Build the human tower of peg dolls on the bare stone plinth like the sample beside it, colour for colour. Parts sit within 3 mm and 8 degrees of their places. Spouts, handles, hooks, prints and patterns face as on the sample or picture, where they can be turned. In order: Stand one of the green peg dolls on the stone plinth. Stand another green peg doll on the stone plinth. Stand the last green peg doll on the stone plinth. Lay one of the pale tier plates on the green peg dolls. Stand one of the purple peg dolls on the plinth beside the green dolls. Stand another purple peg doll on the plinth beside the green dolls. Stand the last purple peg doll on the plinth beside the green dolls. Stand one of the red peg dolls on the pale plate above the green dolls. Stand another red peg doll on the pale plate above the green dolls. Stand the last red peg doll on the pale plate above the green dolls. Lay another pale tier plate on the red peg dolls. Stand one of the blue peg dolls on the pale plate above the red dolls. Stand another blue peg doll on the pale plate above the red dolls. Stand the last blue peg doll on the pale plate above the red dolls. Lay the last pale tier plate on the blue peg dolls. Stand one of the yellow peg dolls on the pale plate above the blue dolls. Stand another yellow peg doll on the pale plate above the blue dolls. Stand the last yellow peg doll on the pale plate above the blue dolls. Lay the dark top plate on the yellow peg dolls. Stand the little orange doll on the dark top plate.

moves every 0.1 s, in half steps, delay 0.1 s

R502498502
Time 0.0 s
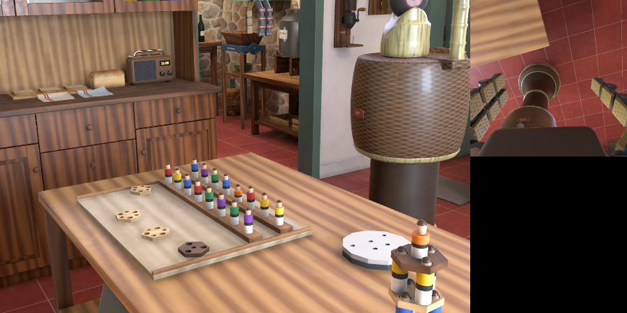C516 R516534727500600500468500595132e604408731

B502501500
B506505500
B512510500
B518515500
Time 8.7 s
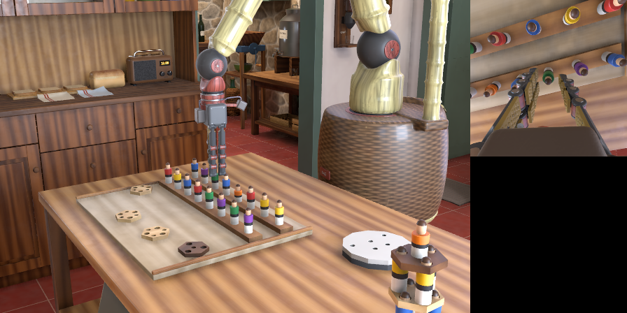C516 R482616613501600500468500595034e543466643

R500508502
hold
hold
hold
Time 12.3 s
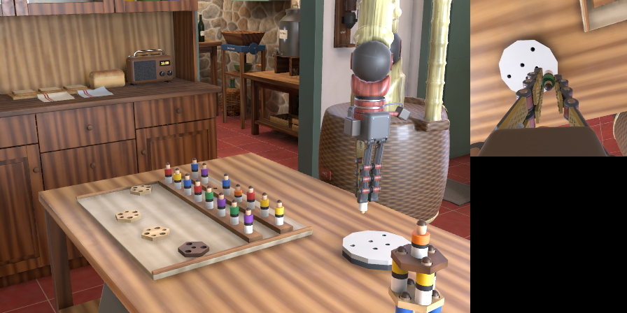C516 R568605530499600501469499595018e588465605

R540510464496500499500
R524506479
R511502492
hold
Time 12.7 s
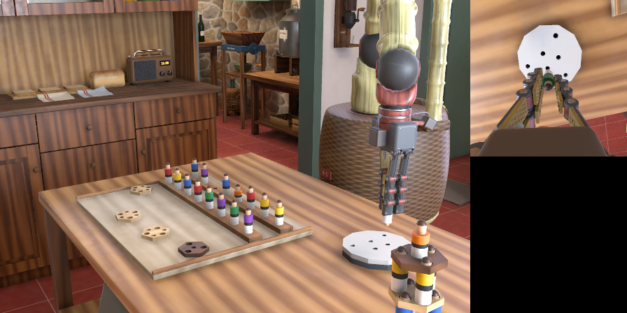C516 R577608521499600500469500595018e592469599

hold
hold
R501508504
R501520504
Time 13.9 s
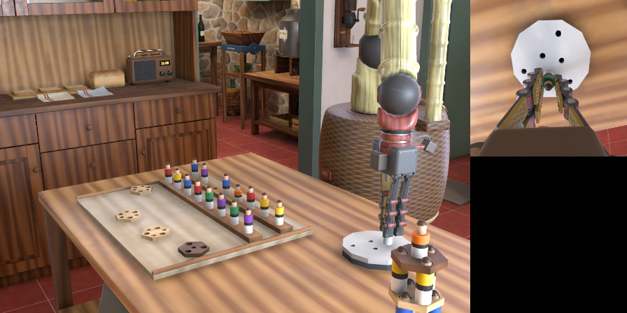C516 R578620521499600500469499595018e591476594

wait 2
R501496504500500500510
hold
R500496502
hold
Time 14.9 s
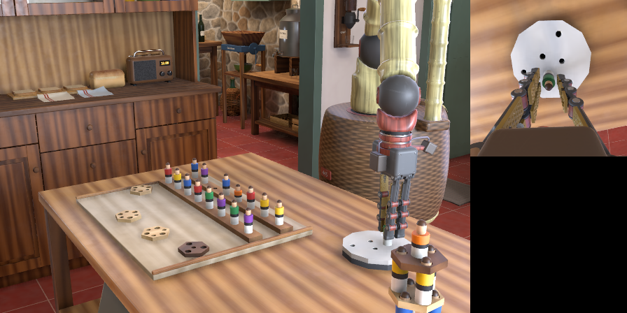C516 R578620521499600501469499595028e591476594

R503472504
R500452502
R496440503498500500506
R480442510
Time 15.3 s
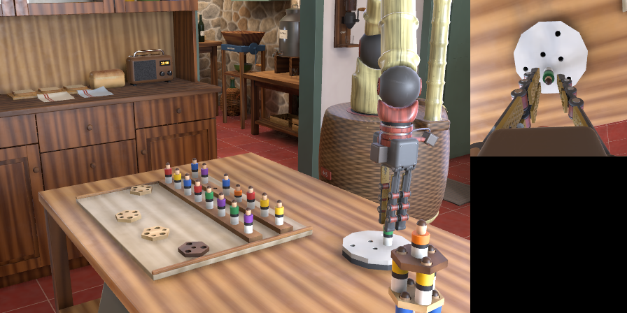C516 R578614521499600500469500595028e592473596

R459454520
R432466528502500500500
R411474534
R398484541
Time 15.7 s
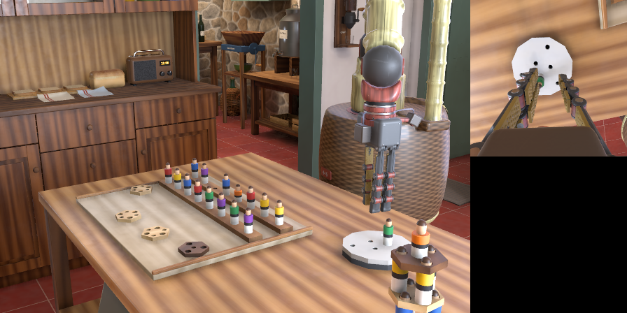C516 R567606525499600500469500595034e589468601

R394490544
R394492544
R394496542
R394498542
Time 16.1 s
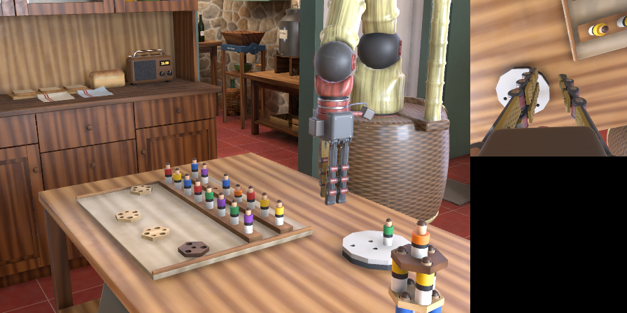C516 R545604533500600500469500595034e578466606

R393500544
R393500544
R393502544500500500500
R394504542
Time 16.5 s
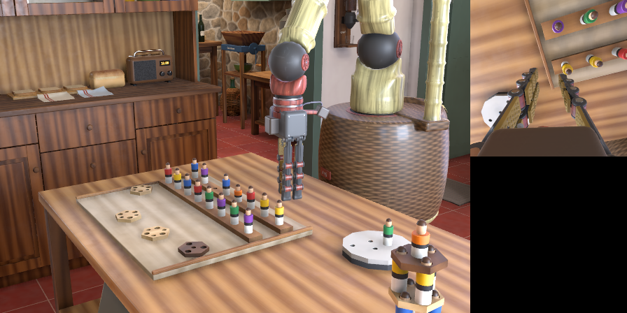C516 R523605541500600500469500595034e567468610

R396504541
R408506539
R421504532
R447506523
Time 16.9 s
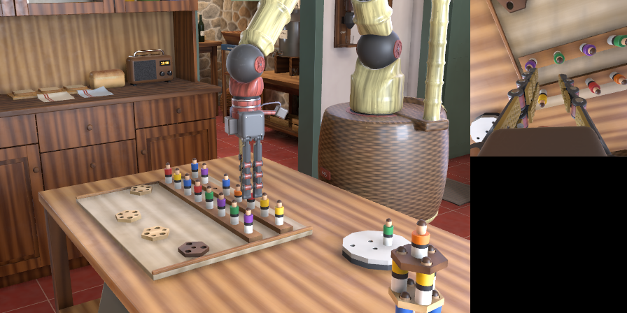C516 R502607549501600500469500595034e556472613

R468504515
R489502508
hold
hold
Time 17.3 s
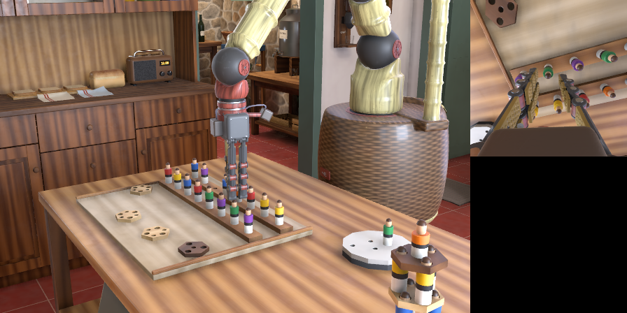C516 R496608551501600500469500595034e551474614

hold
R500504502
R500512502
R501526504
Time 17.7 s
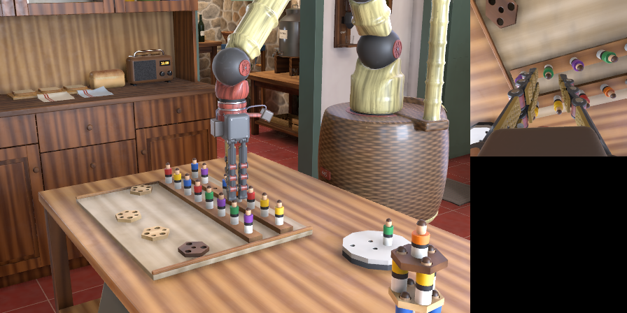C516 R496609551500600500469500595034e551474613

R502536502
R503538504
R502532502498500500466
R501522504
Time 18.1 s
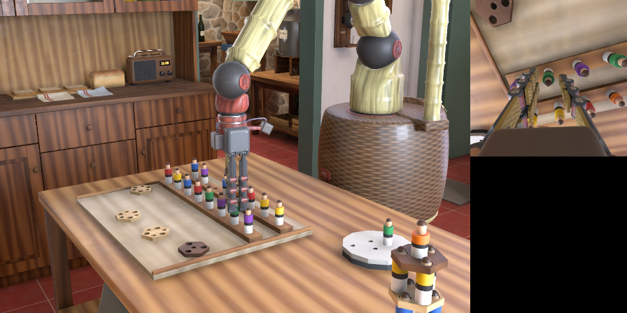C516 R496616551500600500469500595034e549478611

R503514505
R501504504
hold
hold
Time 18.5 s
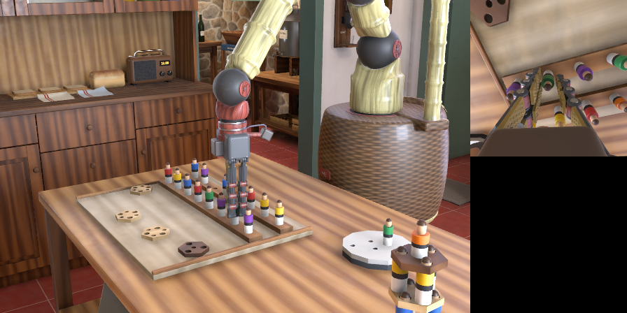C516 R496620551500600500469500595020e548480611

R502496502
hold
hold
hold
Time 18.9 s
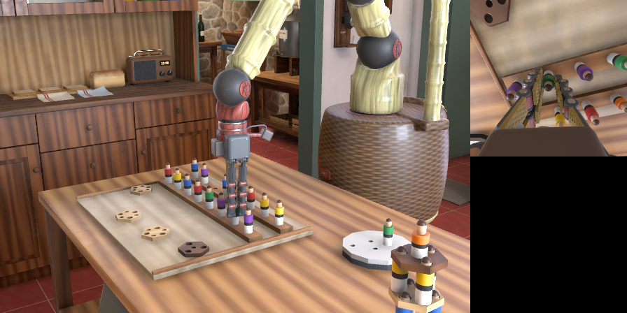C516 R496620551500600500469500595018e548480610

R500484502
R502472502
R510454498
R523446493
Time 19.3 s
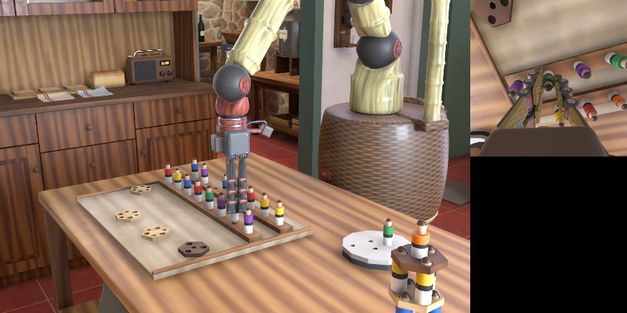C516 R496617551500600500469500595018e549479611

R543442481
R564450473
R584458461
R595464454
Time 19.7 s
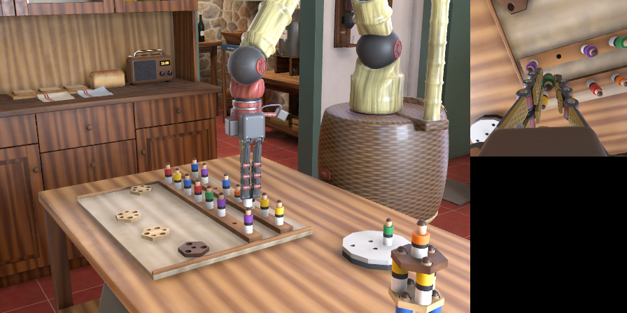C516 R506606547500600500469500595018e556472612

R603472453
R605478453
R607484454
R607486454
